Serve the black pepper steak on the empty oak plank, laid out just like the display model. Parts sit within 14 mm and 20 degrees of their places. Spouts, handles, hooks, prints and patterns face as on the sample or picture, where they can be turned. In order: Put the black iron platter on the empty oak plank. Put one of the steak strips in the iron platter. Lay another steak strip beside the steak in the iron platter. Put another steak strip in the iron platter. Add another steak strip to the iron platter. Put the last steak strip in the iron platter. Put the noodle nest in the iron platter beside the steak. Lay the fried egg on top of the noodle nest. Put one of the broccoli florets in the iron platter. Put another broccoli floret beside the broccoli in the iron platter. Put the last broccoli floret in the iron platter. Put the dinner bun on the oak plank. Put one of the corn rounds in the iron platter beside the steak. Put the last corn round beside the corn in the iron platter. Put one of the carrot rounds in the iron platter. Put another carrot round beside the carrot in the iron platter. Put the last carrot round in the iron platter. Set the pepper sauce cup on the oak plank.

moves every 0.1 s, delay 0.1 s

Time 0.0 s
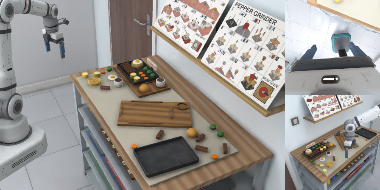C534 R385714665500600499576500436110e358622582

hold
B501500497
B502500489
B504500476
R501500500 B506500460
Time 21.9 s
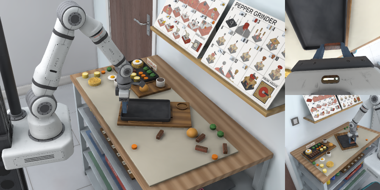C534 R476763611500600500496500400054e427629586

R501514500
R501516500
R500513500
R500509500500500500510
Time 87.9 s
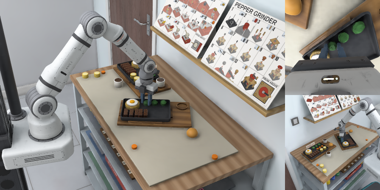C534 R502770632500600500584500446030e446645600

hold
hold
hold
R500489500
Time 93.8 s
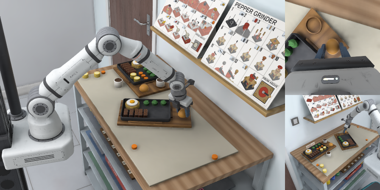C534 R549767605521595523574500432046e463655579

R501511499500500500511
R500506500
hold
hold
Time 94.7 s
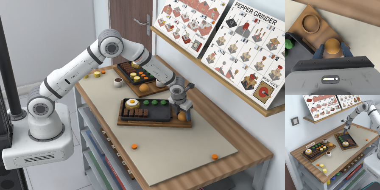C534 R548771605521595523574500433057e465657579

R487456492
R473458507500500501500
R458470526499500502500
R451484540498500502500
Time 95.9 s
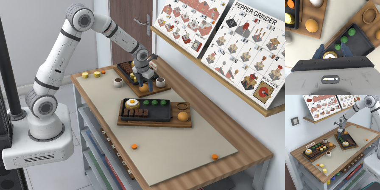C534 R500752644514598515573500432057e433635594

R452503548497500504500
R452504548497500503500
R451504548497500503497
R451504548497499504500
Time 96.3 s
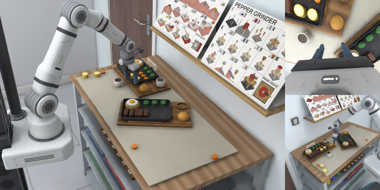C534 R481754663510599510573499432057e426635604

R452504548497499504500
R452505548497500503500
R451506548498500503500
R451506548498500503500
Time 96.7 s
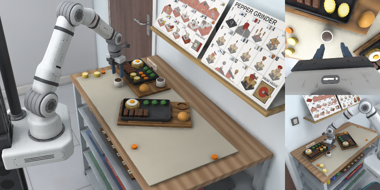C534 R461756683506600505574499432054e420639616

R452507548498500503500
R452508548498500503500
R453510547498500503500
R457512542
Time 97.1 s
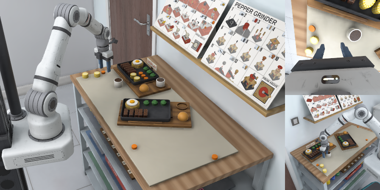C534 R441759703502600502573500432054e413646629

R464515536499500502500
R478516522
R492516509
R499510501
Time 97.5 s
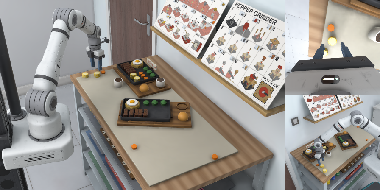C534 R429765716500600500573500432054e408655640

hold
hold
hold
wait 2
R501508500
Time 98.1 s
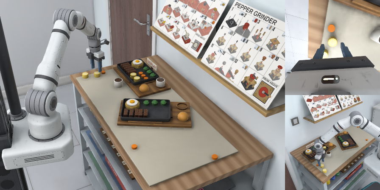C534 R429767716500600500573500432054e408656641

R501516500
R501521500
R500519500500500500479
R500513500
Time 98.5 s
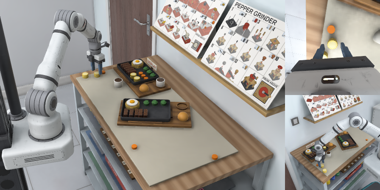C534 R429772716500600500573500432054e409658643

hold
R500501500
hold
R500500500
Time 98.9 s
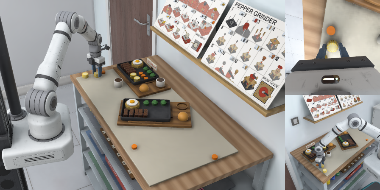C534 R429776716500600500573500432037e409660644

hold
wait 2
R501491499500500499496
R504482496
R514475481
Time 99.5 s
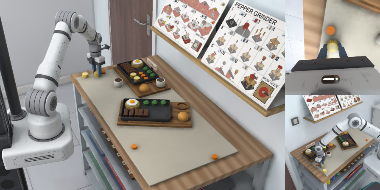C534 R429774716500600500574500432035e409660644

R526475465
R537478453
R541483448
R542489446
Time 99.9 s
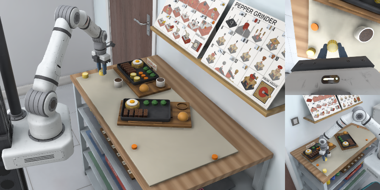C534 R441764701500600501574500432035e413649634

R543491445
R543493444
R543494445
R543495445
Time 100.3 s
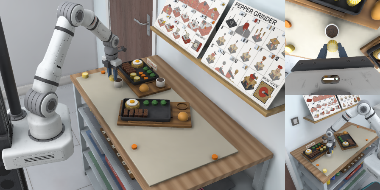C534 R458761678500600501574500432035e420641620

R543496445
R543496445
R543496445
R543497445
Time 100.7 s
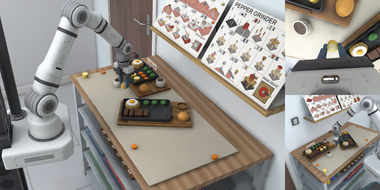C534 R475759656500600501574501432035e426637608

R543498445
R543499445
R544499445
R544500445
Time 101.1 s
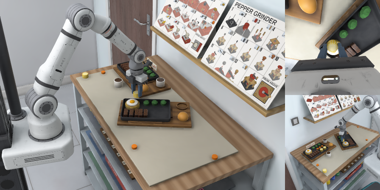C534 R492758633500600501574501432035e433636597

R543502445
R539506450
R533511457
R521515474
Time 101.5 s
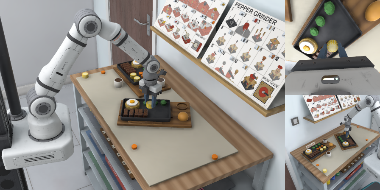C534 R509760611500600501573501432035e442638587

R510516489
R502510499
hold
hold
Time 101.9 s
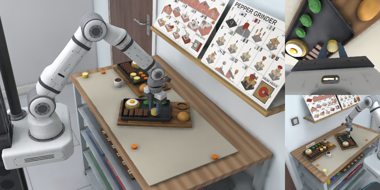C534 R513765606500600500574500432035e448641585

hold
R499507501
R499513501
R499514501
R500510500500499500510
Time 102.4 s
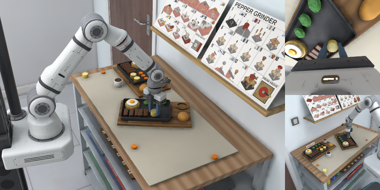C534 R512767607500600500574500432035e449643586

R499506500500499500504
hold
R500500500
hold
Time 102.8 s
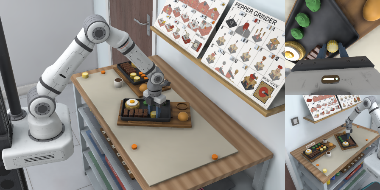C534 R512770607500600500574500433039e450644587

hold
R500491500
R498481502500501500500
R488472512500503500500
R476470524500504500500
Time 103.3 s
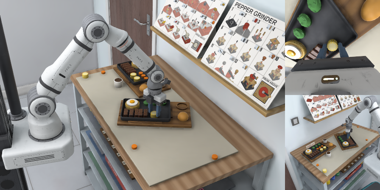C534 R512767607500600500574500433039e449642586

R464475537500506500500
R456485545500508500503
R453492549500510500500
R452496550500511500505
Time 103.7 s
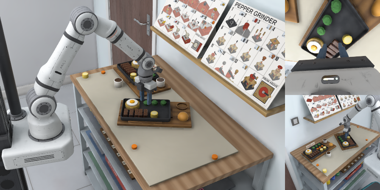C534 R499757620501600500568500427039e437635590

R452497550501512501500
R451499549501513501500
R452500550500514501500
R452501550500514501504
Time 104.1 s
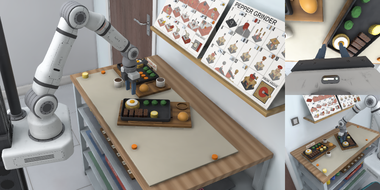C534 R480756641501600500555500416044e427633598

R452501550501514501500
R452502550501514500500
R451502550500515500500
R452503550500514501505
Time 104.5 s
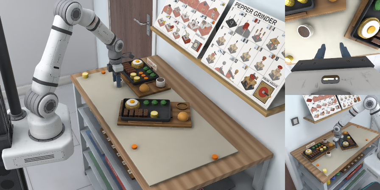C534 R460756661501600500537500407048e419633607

R452503550501514501500
R452503550501513501500
R452504550501513501500
R452505550500512500500
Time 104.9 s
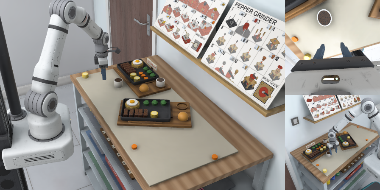C534 R441757682501600500518499402053e411637618

R452506550500511500500
R453508549501510501500
R458511544501508501500
R465514537501506501500
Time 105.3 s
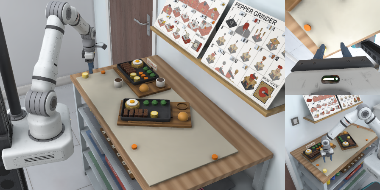C534 R421760703501600499501499400053e403644630

R478517523
R491517510500501500500
R499511502
hold
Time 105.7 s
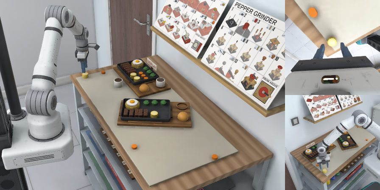C534 R412766713500600499496499400053e399652639

hold
hold
hold
R500508500
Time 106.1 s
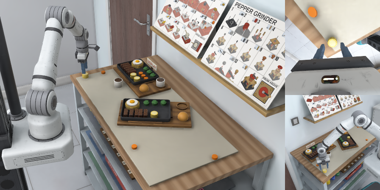C534 R412767713500600499496499400053e399652640

R500515500501501500500
R500520500
R500518500500500500480
R500513500
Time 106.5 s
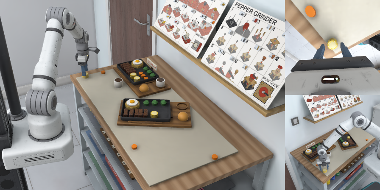C534 R412772713500600500495500400053e400654641

R500507500
hold
hold
hold
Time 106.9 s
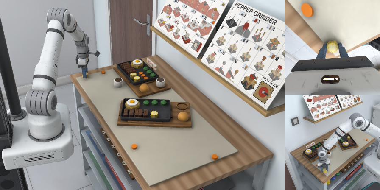C534 R412776713500600500496500400035e400656643

hold
hold
R501490499500500500496
R504481496
R518474483
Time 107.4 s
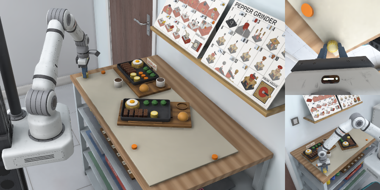C534 R412775713500600500496500400035e400656642

R534475469
R546479459
R549484454
R551488452
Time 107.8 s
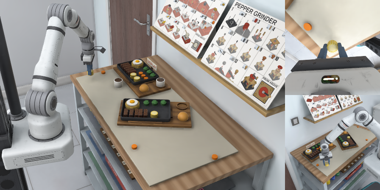C534 R423765702500600500496500400035e405646633

R552490452
R552492452
R552494452
R552494452
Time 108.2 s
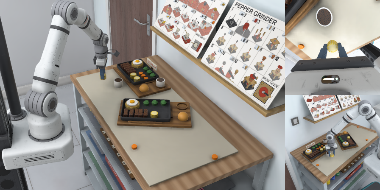C534 R444761682500600500496500400035e414639620

R553494452
R552495451
R552496452
R552496452
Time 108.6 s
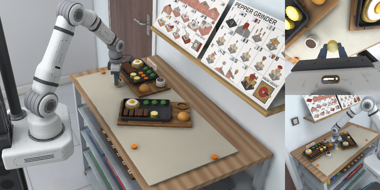C534 R465758662500600500496500400035e422636609

R553496452
R553497451
R553498451
R553498452
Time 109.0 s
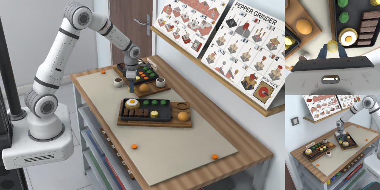C534 R486757642500600500496500400035e431636600

R553499452
R553500452500500499500
R552502452
R548505456
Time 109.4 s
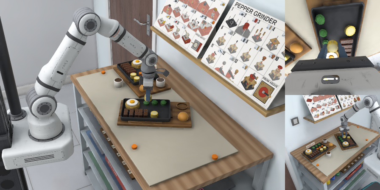C534 R507757622499600500496500400035e442639591

R541509462
R526513477
R512515490
R502511499
